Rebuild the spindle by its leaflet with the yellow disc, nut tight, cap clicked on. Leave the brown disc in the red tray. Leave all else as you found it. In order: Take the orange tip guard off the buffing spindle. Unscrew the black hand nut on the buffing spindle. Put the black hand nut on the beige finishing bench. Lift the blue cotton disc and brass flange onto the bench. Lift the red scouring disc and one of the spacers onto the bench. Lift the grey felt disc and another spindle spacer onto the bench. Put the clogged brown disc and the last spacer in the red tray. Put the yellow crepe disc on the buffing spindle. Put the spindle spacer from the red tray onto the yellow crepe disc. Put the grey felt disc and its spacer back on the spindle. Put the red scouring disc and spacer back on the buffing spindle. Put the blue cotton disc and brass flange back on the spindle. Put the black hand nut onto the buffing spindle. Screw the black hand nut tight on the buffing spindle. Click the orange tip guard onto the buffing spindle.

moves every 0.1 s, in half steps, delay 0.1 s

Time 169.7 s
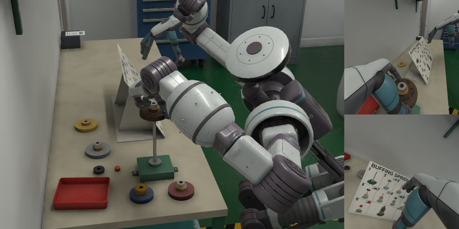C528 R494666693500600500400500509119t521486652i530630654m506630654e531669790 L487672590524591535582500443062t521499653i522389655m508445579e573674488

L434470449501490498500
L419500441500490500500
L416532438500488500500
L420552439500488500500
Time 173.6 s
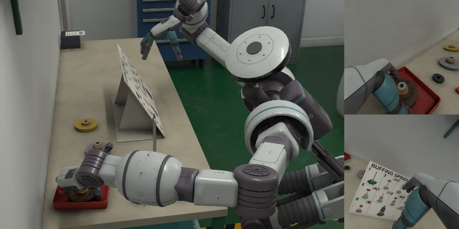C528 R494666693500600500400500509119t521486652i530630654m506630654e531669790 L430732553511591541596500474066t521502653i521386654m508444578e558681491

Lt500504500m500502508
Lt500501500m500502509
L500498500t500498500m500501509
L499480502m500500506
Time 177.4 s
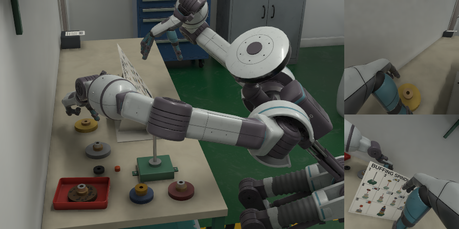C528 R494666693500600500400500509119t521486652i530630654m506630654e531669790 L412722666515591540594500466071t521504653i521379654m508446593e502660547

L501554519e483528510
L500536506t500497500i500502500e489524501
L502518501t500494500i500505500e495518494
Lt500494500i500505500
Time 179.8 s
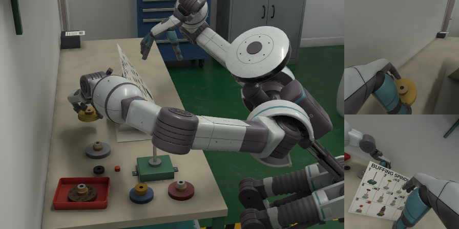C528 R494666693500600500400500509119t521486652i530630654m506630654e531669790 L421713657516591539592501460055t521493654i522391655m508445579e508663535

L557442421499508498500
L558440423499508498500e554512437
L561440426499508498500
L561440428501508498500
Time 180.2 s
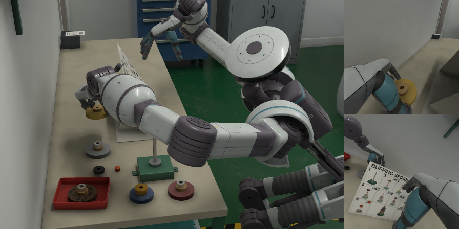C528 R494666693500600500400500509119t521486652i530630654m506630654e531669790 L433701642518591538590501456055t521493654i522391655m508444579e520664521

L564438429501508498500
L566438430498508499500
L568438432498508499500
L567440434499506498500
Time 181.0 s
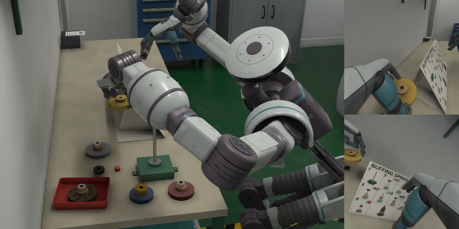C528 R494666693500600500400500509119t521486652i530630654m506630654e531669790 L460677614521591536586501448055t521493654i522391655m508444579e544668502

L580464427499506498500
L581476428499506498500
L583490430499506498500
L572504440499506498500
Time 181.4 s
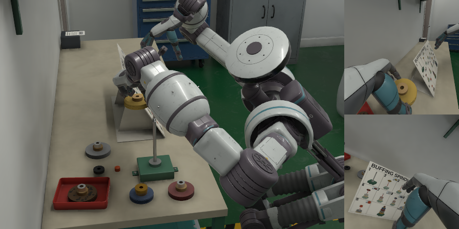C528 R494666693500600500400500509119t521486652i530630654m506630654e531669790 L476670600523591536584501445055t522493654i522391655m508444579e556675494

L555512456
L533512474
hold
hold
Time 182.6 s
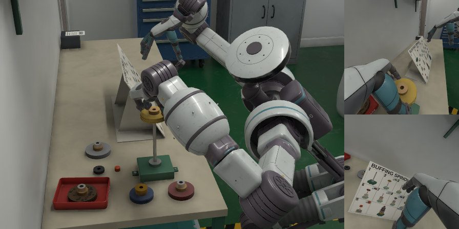C528 R494666693500600500400500509119t521486652i530630654m506630654e531669790 L488677590524591535582500442055t522493654i522390655m508444579e567686487

hold
hold
hold
L500506500
L500514500
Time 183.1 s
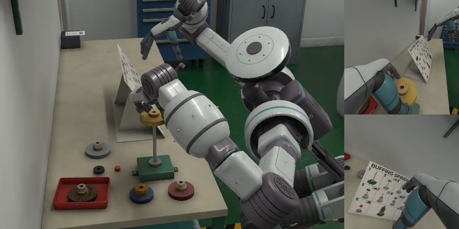C528 R494666693500600500400500509119t521486652i530630654m506630654e531669790 L488679590524591535582500442057t522494654i521389655m508444579e567687487

L500518500
L500516500
L500512500
hold
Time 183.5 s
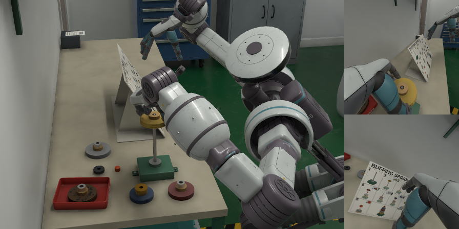C528 R494666693500600500400500509119t521486652i530630654m506630654e531669790 L488682590524591534582500442059t523495654i521387655m508444579e568688486

hold
hold
L500520500
L500544500
L500576500
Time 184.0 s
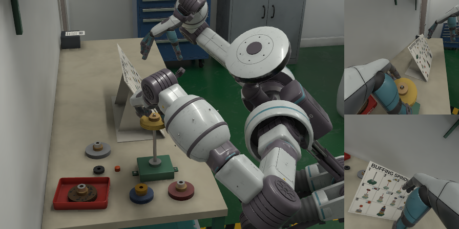C528 R494666694500600500400500509119t521486652i530630654m506630654e531669790 L488684590524591534582500442059t523496654i521387655m508444579e569689486

L500594500
L501608498
L500608500
L500598500t499480500
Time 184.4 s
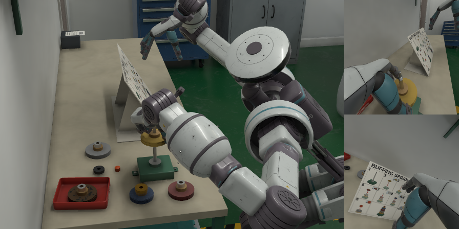C528 R494666693500600500400500509119t521486652i530630654m506630654e531669790 L488702590525591534582500442060t523496654i521387655m508444579e573696484

L500580500
L500556500
L500536500t500485500i501514501
L500518500t500495500i500505500
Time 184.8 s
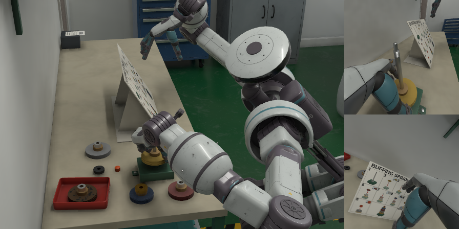C528 R494666693500600500400500509119t521486652i530630654m506630654e531669790 L488719590525591534582500442060t522496654i521387655m508444579e577702483

L500510500t501500500i500499500
Lt501501500
hold
Lt500501500i500499500
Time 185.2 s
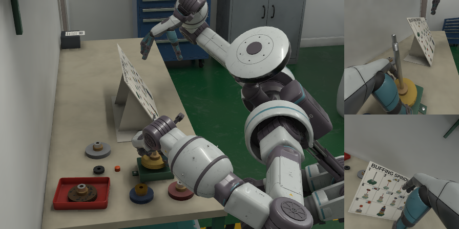C528 R494666693500600500400500509119t521486652i530630654m506630654e531669790 L488722590524591534582500442064t522499653i521385654m508444579e578703483

Lt500503500i500498500
Lt500506500i500494500m500501504
Li500495500m500500507
Lm500500507
Lm500500508
L490498485500494500500m500501506
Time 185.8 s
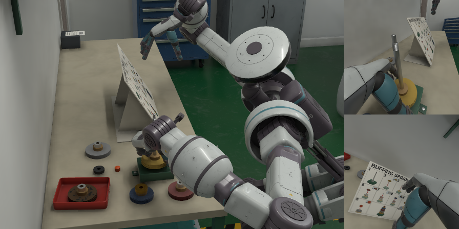C528 R494666693500600500400500509119t521486652i530630654m506630654e531669790 L488722590524591534582500442072t522504653i521379654m508445586e578703483

L475494466500488500500t499499500i500502500m500501506
L452490442500480500500t499495500i500505500
L434488427500474500500t499492500i500508500
L419488420500470500500t500490500i500510500
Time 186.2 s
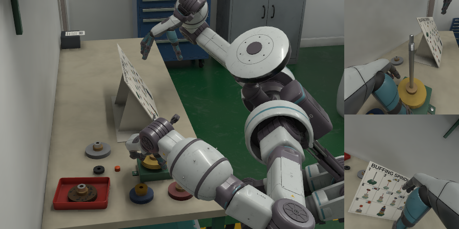C528 R494666693500600500400500509119t521486652i530630654m506630654e531669790 L481720582521591537587500451066t521501653i521383655m508446593e579704482

L410490424500470500500t500489500i500510500
L404492430499470502500t500489500i500511500
L401494433499470502500t500489500i500511500
L400496437498470501500t500490500i500511500
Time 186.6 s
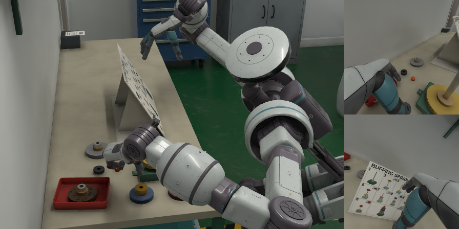C528 R494666693500600500400500509119t521486652i530630654m506630654e531669790 L463719567513590541595500470046t521488653i521397655m508446593e577703483

Re500498500 L398496437498470501500t500490500i500511500e462478510
L397496441498470501500t500491500i501511500e455480512
L397498439499470502500t500491500i501505500
L413496449499476504500t500493500i500505500
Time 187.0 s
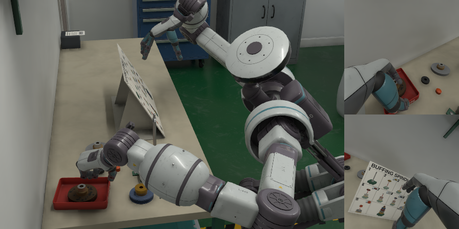C528 R494666693499600500400499509119t521486652i530630654m506630654e531669790 L443718554506590542599499489028t521476653i522410655m508446593e570698485

L437498465499482504500t500497500i500503500
L466498482t500501500i500501500
L485498494t501495499i501506499m500500499
L496500499498498501500t500498500i500501500m500499500
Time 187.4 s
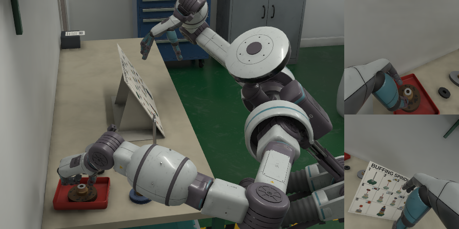C528 R494666693500600500400500509119t521486652i530630654m506630654e531669790 L432718547501590543600500499023t521472653i522412655m508446593e563694487

L500500500t500495499i500505499m500500499
Lt500501500i500498500m500500501
hold
hold
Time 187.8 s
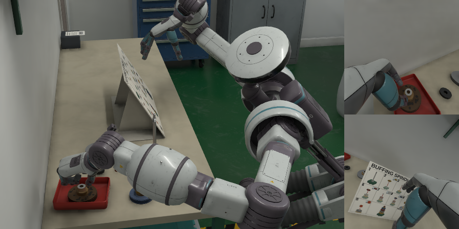C528 R494666693500600500400500509119t521486652i530630654m506630654e531669790 L432718547500591542600500500018t521469653i523415654m509446593e563694487

hold
L499506512
L495516524
L493530529
L495538526
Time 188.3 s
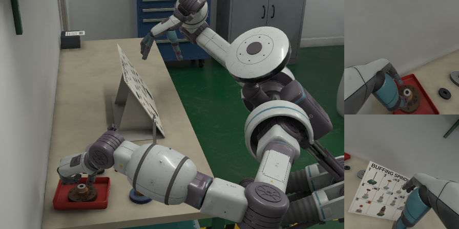C528 R494666693500600500400500509119t521486652i530630654m506630654e531669790 L431719549500591542600500500020t521470653i523414654m509446593e563694487

L497534516
L501524504t500499500
L500514500t500496500i500503500
L500508500
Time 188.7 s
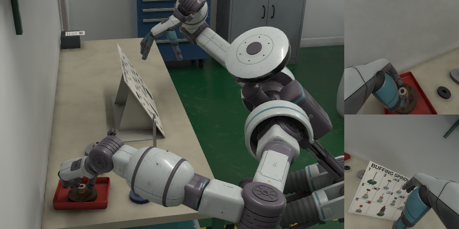C528 R494666693500600500400500509119t521486652i530630654m506630654e531669790 L430725553500591542600500500020t521470653i523414654m509446593e562695487

Lt500496500
Lt500497500i500503500
Lt500497500
Lt500497500i500503500
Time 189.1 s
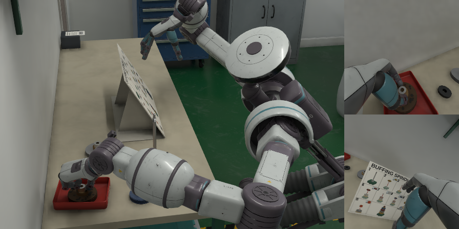C528 R494666693500600500400500509119t521486652i530630654m506630654e531669790 L430726553500591542600500500014t522466653i523417654m509446593e562695487

Lt500497500i500503500
Lt499497500
Lt500501500i500499500
Lt500497499i500503499m500500498
Lt501492498i501508498m500501496
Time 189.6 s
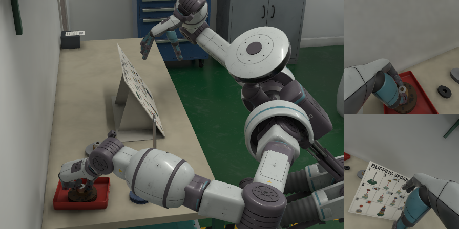C528 R494666693500600500400500509119t521486652i530630654m506630654e531669790 L430726553500591542600500500010t521463653i523419655m509446593e562695487

Lt501489497i502510497
Li501509498m500500496
Lm500500496
Lm500500496
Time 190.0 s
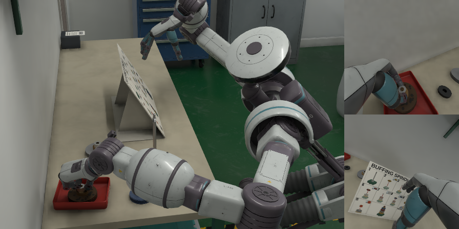C528 R494666693500600500400500509119t521486652i530630654m506630654e531669790 L430726553500591542600500500008t522462652i524421654m509446589e562695487

L502490501500502500500i501510498m500500496
L504470501500506500500m500500496
L514442508500510500500
L531422522500516500500m500500496
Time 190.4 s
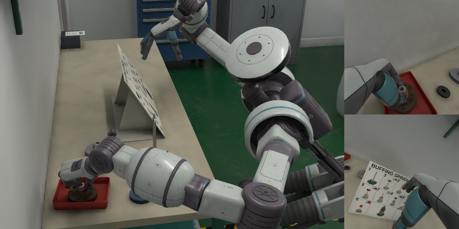C528 R494666693500600500400500509119t521486652i530630654m506630654e531669790 L431724553501591542600500498008t522461652i523420654m509446584e562694487

L549412533500520500500
L561414541500522500500
L568422545501524498500m500498498
L573428549501524498500
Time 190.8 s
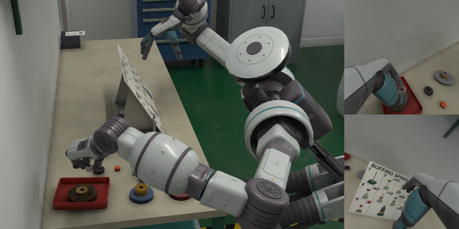C528 R494666694500600500400500509119t521486652i530630654m506630654e531669790 L439708559505591542599501486008t522461652i523421655m509446580e563691487

L575430549501524498500
L577432550501524498500
L577432550501524498500e498494501
L577432550501524498500e497488503
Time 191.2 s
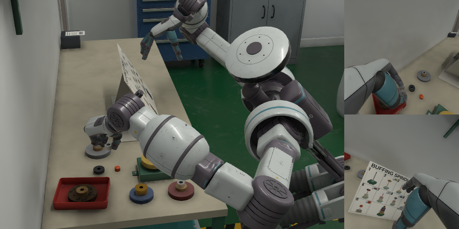C528 R494666693500600500400500509119t521486652i530630654m506630654e531669790 L455693569512591540596500470009t522461652i523421655m509444579e565689487

L577436550501524498500e497486503
L580436553501524498500
L582444555501522498500
L586456556501522498500
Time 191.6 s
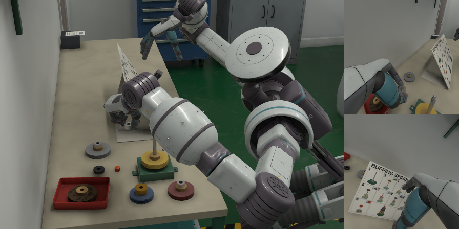C528 R494666693500600500400500509119t521486652i530630654m506630654e531669790 L470680579518591538590500456009t522461652i523421655m509444579e564686488

L577472550501520498500
L559484540501516498500
L536494525501510498500
L518498511
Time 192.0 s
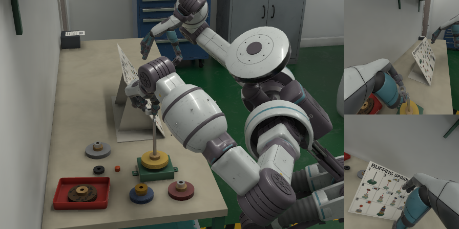C528 R494666693500600500400500509119t521486652i530630654m506630654e531669790 L486673589523591535583500444009t522461652i523421655m509444579e565684488

hold
L500500500
hold
hold
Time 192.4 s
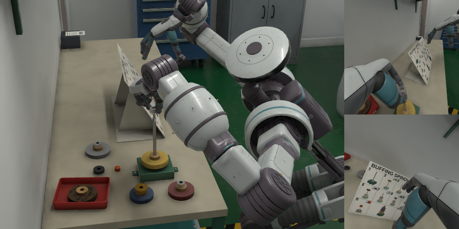C528 R494666693500600500400500509119t521486652i530630654m506630654e531669790 L488673590524591534582500443009t522461652i523421655m509444579e565684488

L501508498
L502516499
L502524499
L502526499
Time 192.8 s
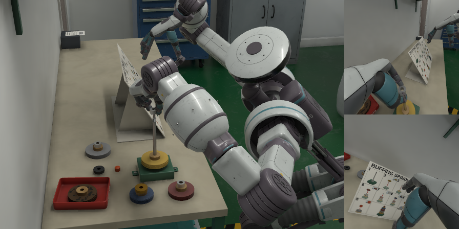C528 R494666694500600500400500509119t521486652i530630654m506630654e531669790 L488675590524591534582500443009t522461652i523421655m509444579e566684488

L500526500
L500524500
L500516500
hold
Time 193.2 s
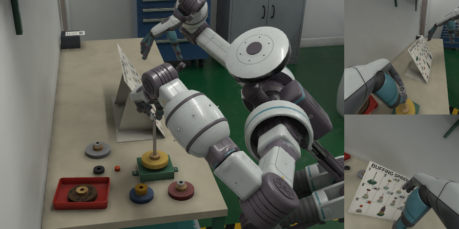C528 R494666693500600500400500509119t521486652i530630654m506630654e531669790 L488680590524591534582500443009t522461652i523421655m509444579e567687487

hold
hold
L500508500
L500514500
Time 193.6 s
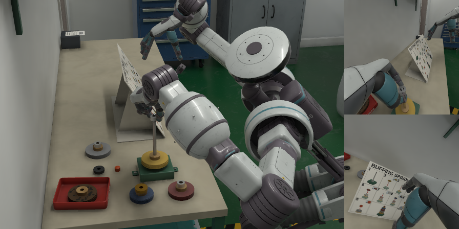C528 R494666693500600500400500509119t521486652i530630654m506630654e531669790 L488681590524591534582500443009t522461652i523421655m509444579e567687487

L500518500
L500516500
L500512500
hold
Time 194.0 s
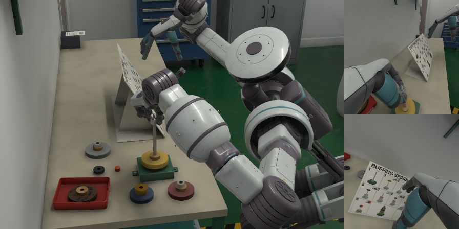C528 R494666693500600500400500509119t521486652i530630654m506630654e531669790 L488684590524591534582500443009t522461652i523421655m509444579e568689486

hold
hold
L500516500
L500534500
L500562500
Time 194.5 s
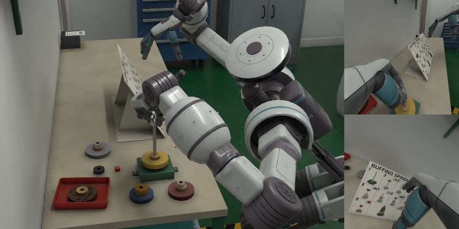C528 R494666694500600500400500509119t521486652i530630654m506630654e531669790 L488686590524591534582500443009t522462652i523421654m509444579e569690486

L500580500
L500594500
L500594500
L500580500502500501500
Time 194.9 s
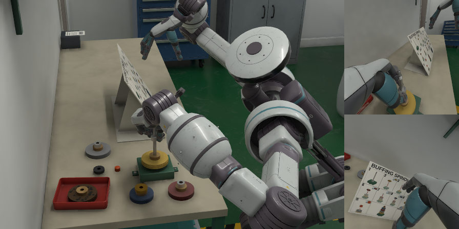C528 R494666693500600500400500509119t521486652i530630654m506630654e531669790 L488703590524591534582500443009t522462652i523421654m509444579e572696484

L500562500
L500542500
L499528502t500493499i501507498
L500516500t500498499i500503499
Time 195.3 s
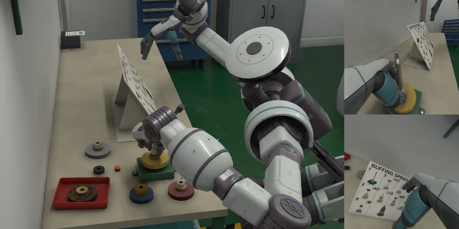C528 R494666693500600500400500509119t521486652i530630654m506630654e531669790 L488714590524591535582500442009t522462652i523421654m509444579e576701483

L500510500t500500499i500499500
Lt500500499
Lt500501500i500499500
Li500499500
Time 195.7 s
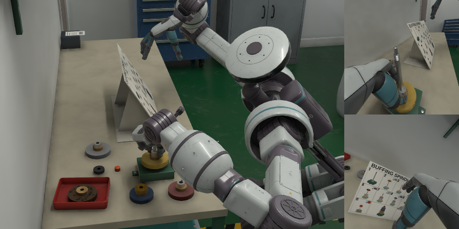C528 R494666693500600500400500509119t521486652i530630654m506630654e531669790 L488716590524591535582500443011t522464652i523420654m509444579e577702483

Lt500503500i499497500
Lt500504500i499495500
Lm500500501
L498500499t500502501i500499500m500501506
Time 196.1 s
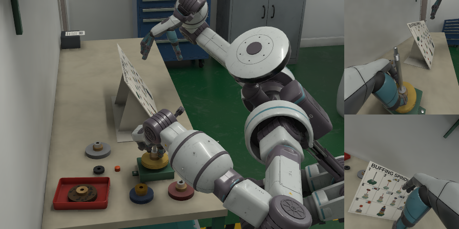C528 R494666693500600500400500509119t521486652i530630654m506630654e531669790 L488716590524591535582500443016t521467652i523416654m509444579e577702483

L486496490t500505501i499497500m500500507
L467494476t500508501i499494500m500500507
L437492473t500510500i499490500m500499505
L408492481t500511500i499489500m500500503
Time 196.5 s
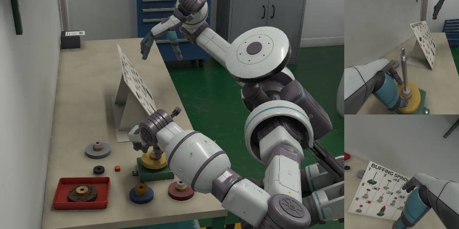C528 R494666693500600500400500509119t521486652i530630654m506630654e531669790 L484715587524591535582500443025t521473653i522411655m509445586e576701483

L391496510t500512500i499489500m500500503e417448526
L389500536t500512500i500489500m500501505e407450533
L396506557t500512500i500489500
L402506565t500511500i500489500
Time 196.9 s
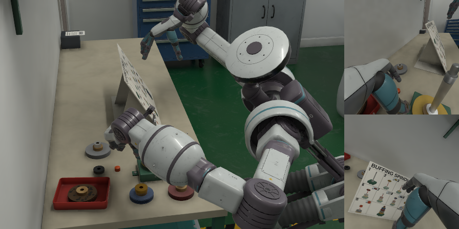C528 R494666693500600500400500509119t521486652i530630654m506630654e531669790 L463715590525590535582500442046t521487653i521397655m509445591e561692488

L406510571t500511500i500489500
L409512576t500511500i500489500
L409516576t500508500
L411514576e413474562
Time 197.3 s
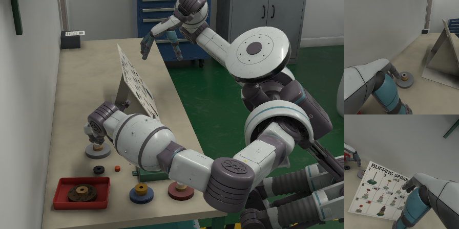C528 R494666693500600500400500509119t521486652i530630654m506630654e531669790 L444717604525590534581499442067t521502653i521382655m509445593e542682498

L427512564e425486555
L449506547
L472502525
L491500510
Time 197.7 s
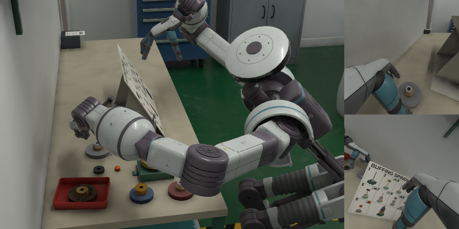C528 R494666694500600500400500509119t521486652i530630654m506630654e531669790 L430719615525590534581499442071t521504653i521380655m509445593e527678509

L499500502
hold
hold
hold
hold
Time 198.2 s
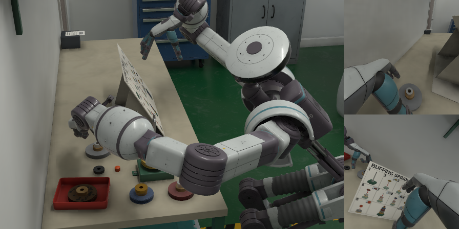C528 R494666693500600500400500509119t521486652i530630654m506630654e531669790 L430719616524591535582500442071t521504653i521380655m509445593e526678510

L505516512
L510534524
L511554532
L512560529
L507554519
